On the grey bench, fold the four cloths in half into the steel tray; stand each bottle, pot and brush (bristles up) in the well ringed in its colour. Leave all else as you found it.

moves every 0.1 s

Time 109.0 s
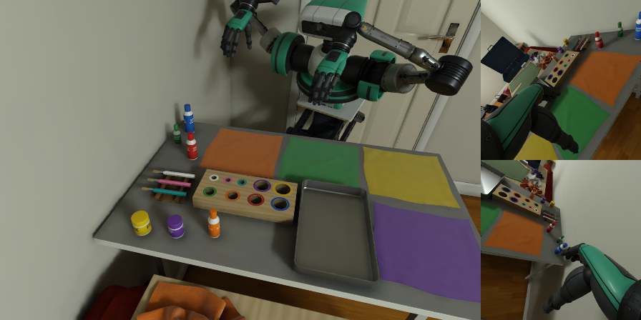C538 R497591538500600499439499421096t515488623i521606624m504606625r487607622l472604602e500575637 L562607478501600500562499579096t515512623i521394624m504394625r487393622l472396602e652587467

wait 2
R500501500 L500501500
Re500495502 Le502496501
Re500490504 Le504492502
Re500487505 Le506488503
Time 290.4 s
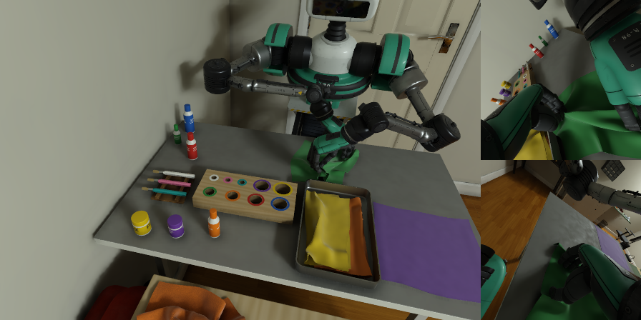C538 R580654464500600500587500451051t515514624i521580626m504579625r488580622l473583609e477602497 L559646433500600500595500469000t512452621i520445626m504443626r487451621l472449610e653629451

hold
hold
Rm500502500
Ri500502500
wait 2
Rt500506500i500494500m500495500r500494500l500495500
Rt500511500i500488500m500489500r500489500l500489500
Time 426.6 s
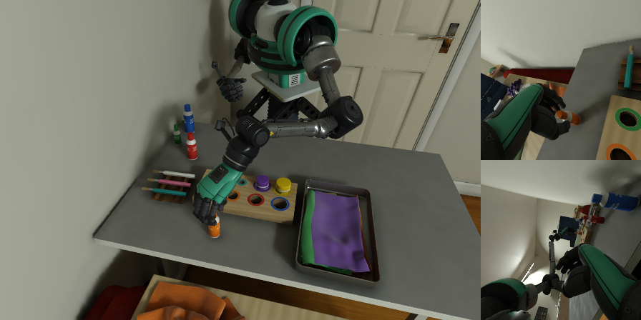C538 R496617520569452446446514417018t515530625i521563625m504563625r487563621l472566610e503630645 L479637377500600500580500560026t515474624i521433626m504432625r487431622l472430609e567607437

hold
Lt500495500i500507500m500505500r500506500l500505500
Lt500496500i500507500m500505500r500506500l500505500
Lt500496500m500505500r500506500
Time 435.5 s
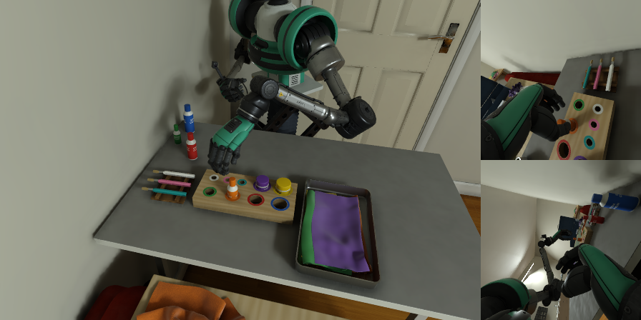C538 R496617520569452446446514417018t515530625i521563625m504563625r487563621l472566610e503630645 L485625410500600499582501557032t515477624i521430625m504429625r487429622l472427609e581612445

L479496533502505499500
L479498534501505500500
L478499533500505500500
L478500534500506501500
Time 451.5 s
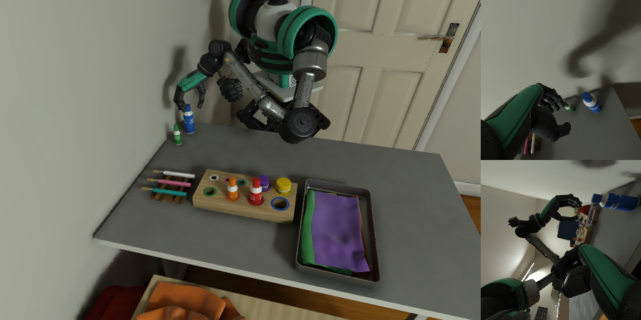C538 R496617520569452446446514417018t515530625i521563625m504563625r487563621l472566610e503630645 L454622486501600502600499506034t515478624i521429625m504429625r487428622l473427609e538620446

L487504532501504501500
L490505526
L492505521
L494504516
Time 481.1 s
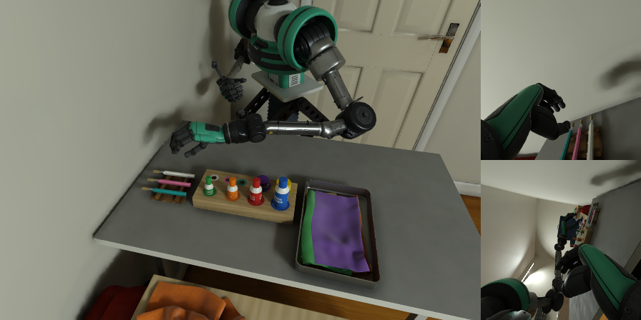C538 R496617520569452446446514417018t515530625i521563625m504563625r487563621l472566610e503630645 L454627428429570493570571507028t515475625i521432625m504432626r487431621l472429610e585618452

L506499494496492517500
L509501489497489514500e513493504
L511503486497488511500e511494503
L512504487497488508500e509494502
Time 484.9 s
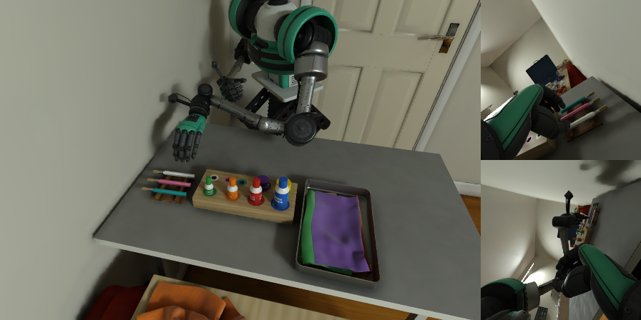C538 R496617520569452446446514417018t515530625i521563625m504563625r487563621l472566610e503630645 L451639434484586452516550585024t515473624i521433625m504433625r487433621l472431610e544628454

L487513503t500498500i499500500m500501500e492514519
L487515501t500495499i500502500m500502500e493513520
L489516498t500491497i500504499m500503499e496512519
L493514496500501500500t500503500i500501500m500501500e499509515
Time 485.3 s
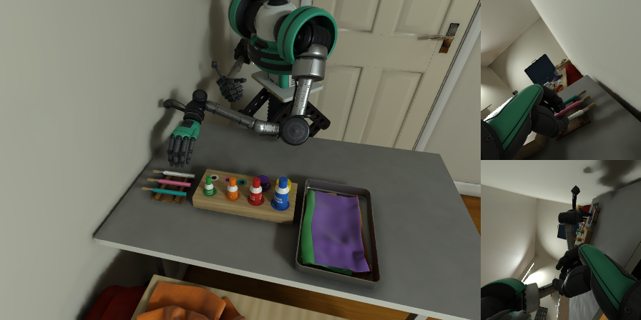C538 R496617520569452446446514417018t515530625i521563625m504563625r487563621l472566610e503630645 L446645434484586452516550585014t515465623i521436625m504435625r487434621l472432610e541634462

L496510496t500506502e500506510
L498505497i500498501m500499501
hold
L500499500
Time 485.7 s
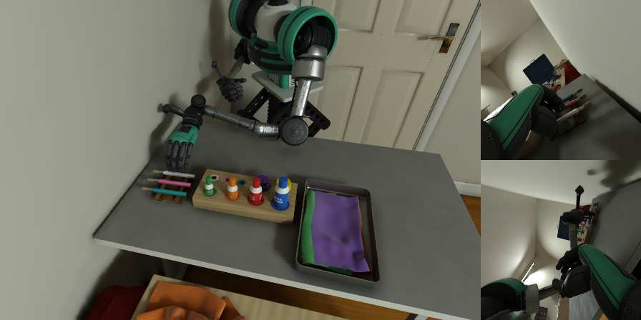C538 R496617520569452446446514417018t515530625i521563625m504563625r487563621l472566610e503630645 L445648433484586453517550585021t515471624i521435625m504435625r487434621l472432610e541635464

hold
hold
L500501499
L499503498
L499504498
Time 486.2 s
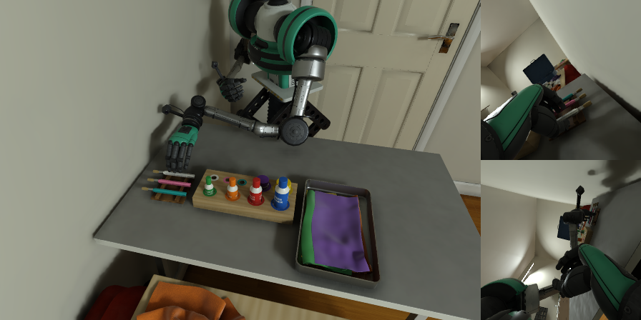C538 R496617520569452446446514417018t515530625i521563625m504563625r487563621l472566610e503630645 L445648432484586452517550585021t515471625i521435625m504435625r487434621l472432610e541635464

L499504498
L499504497
L499505497
L499505497
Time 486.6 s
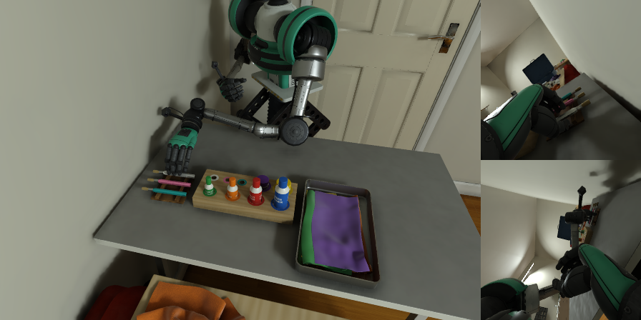C538 R496617520569452446446514417018t515530625i521563625m504563625r487563621l472566610e503630645 L444650431483586452517550585021t515471625i521435625m504435625r487434621l472432610e541635464

L500505498
L500503498
L500502498
L500500500
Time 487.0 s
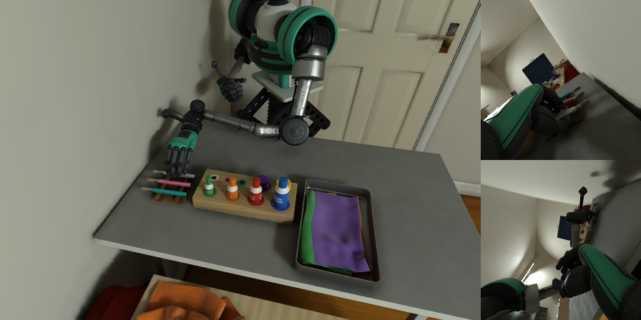C538 R496617520569452446446514417018t515530625i521563625m504563625r487563621l472566610e503630645 L444651431483586452517550585020t516470624i521435625m504435625r487434621l472432610e541635464

Lt499502500
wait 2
Lt499502500
hold
Lt500501500r500503500l501503500
L500499499t500496499i500502499m500501499
L500500499t501490498i500505499m500503499
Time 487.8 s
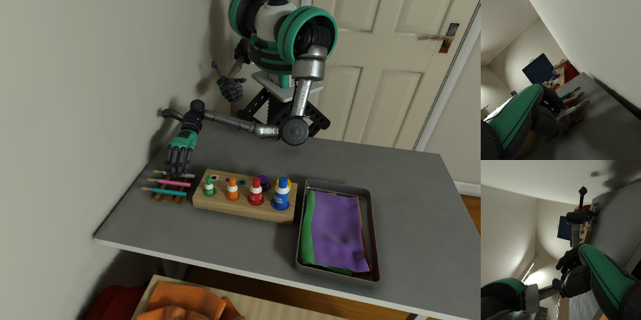C538 R496617520569452446446514417018t515530625i521563625m504563625r487563621l472566610e503630645 L444651431483586453517550585020t515470624i521436625m504435625r487436621l473434610e541635464

L500500498500499500500t501485496i500508498m500504499
L499501498
Li500505498m500503499r500505500l500505500
Li500506498
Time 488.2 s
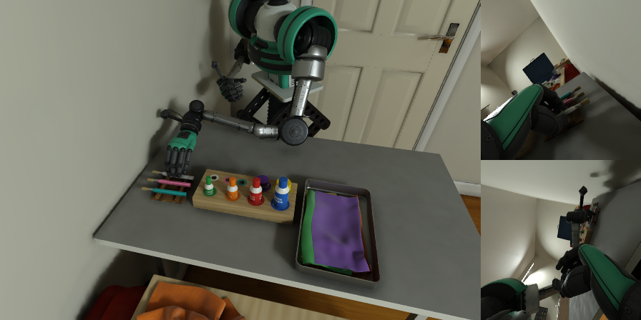C538 R496617520569452446446514417018t515530625i521563625m504563625r487563621l472566610e503630645 L444652430484586452516550585008t515461622i521439624m504438624r487438621l473436610e541635464

Lm500503499r500503500
Lt501495499i500504499
Lt501494498i499505499
hold
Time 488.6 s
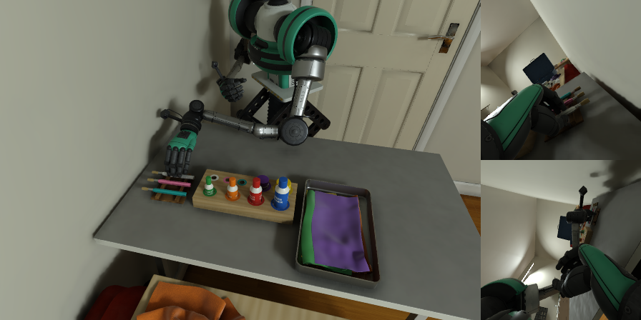C538 R496617520569452446446514417018t515530625i521563625m504563625r487563621l472566610e503630645 L444651430484586452516550585007t516462622i521440624m504439624r487440622l473440610e541635464

Lt501493498m500503500l500501500
hold
Li500506498r500502499l500501500
Lt500492498i500507498m500503499l500501500
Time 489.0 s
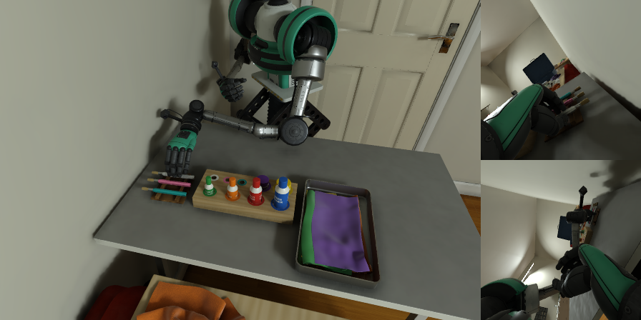C538 R496617520569452446446514417018t515530625i521563625m504563625r487563621l472566610e503630645 L444651430484586452516550585007t516462622i520440625m504439625r487440622l473441610e541635464

Ll500501500
Lm500504498l500501500
Lt500491497i500507498r501501500l500501500
L501499500
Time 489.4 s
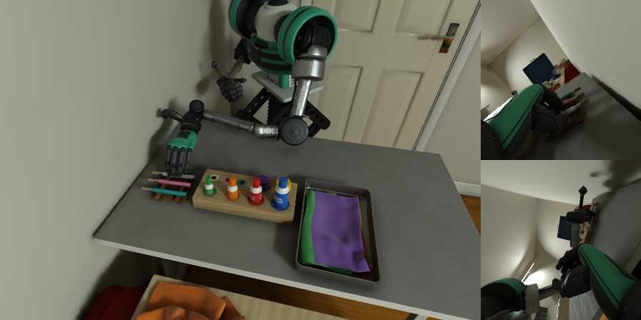C538 R496617520569452446446514417018t515530625i521563625m504563625r487563621l472566610e503630645 L444651430484586452516550585006t516462623i521440625m504440625r487440621l473442610e541635464

L501495500
L502489500
L503482500500500501500t500496499i500504499m501502500l500501500e500502504
L505478500500500503500t500503501i500499501m500500501l500499500e503505508
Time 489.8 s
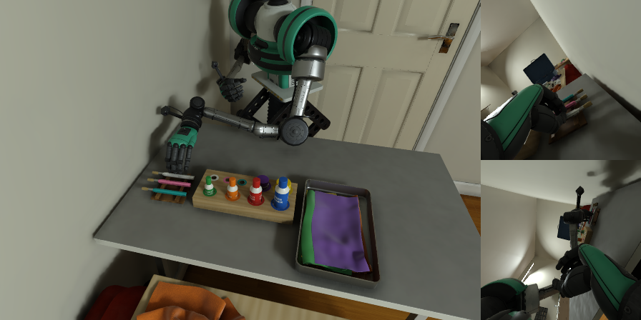C538 R496617520569452446446514417018t515530625i521563625m504563625r487563621l472566610e503630645 L445647430484586452516550585000t515456621i521445624m504443623r488441621l473442610e541635464

L509480500500498508500t500501501i500501500m500500501
L511484499499497512500t500505502i500499501m500501501r499503500
L508491498499498509500i500498501m500499501
Lt501497499i500501500m500501500r500502500
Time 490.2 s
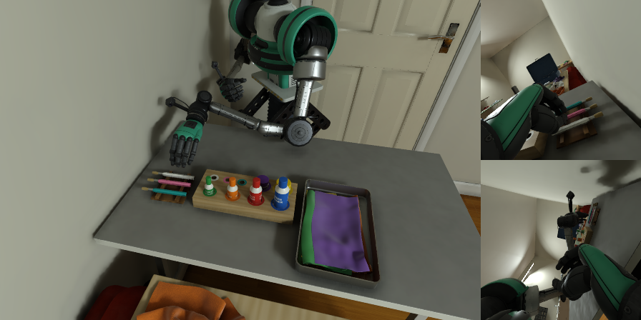C538 R496617520569452446446514417018t515530625i521563625m504563625r487563621l472566610e502630645 L448641430474584452508552585002t515460623i521443625m504443625r487443621l473441610e545637466

Lt500503501i500499500m500499500
Lt500498500i500501500m500501500
R500498500e506501498 Lt500494498i500503499m500502499
R500494500e520500494 L500501500t501489496i500506498m500504499e502495501
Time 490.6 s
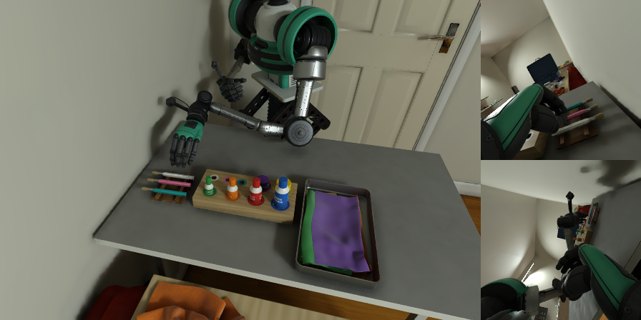C538 R496617520569452446446514417018t515530625i521563625m504563625r487563621l472566610e503630645 L448641430474583451507552585000t515458623i521445625m504443625r488444621l473441610e545637466

R501489500e530497490 Lt500504501i500498500m500499500e504490503
R501486500e531493488 L501500500t500503501i500499500m500499500e505486504
R501486500e528491488 L501500501e505485504
R500487500e524491489 L500500501t500496499i500503500m500501500e504486503
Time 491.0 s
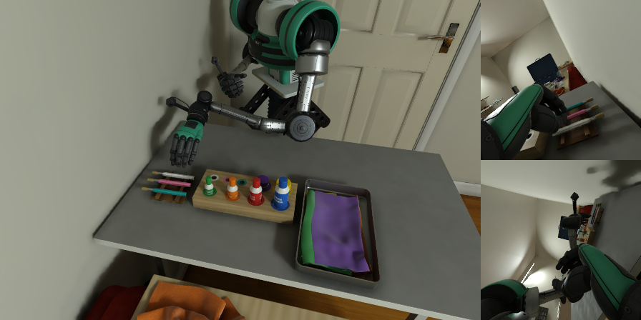C538 R496612520569452446446514417018t515530625i521563625m504563625r487563621l472566610e515628641 L448641430474583451507552585000t515459623i521444624m504444624r488444621l473441610e546632467

R499491500e520494490 Lt501491497i499505499m500502500e502490502
Re515498491 L500500500t501491496i499505498m500502499
Lt500506502i500498501m500498501
R500500500 Li501499501m500499501
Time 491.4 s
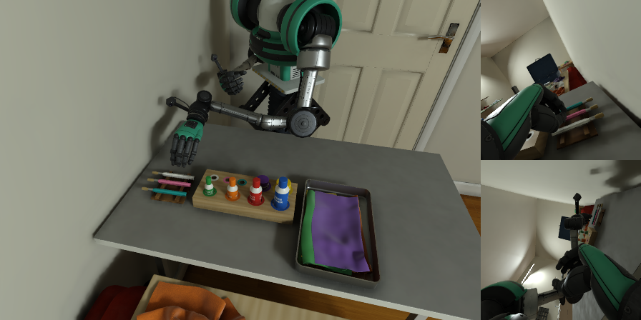C538 R496609520569452446446514417018t515530625i521563625m504563625r487563621l472566610e521627637 L448641430474583451507552585000t515456622i520445625m504445624r488444621l473441610e547629468

hold
hold
L500500500501500500500t500505500i500496500m500496500r500496500l500497500
L499500500503500499500t500510500i500491500m500491500r500491500l500491500
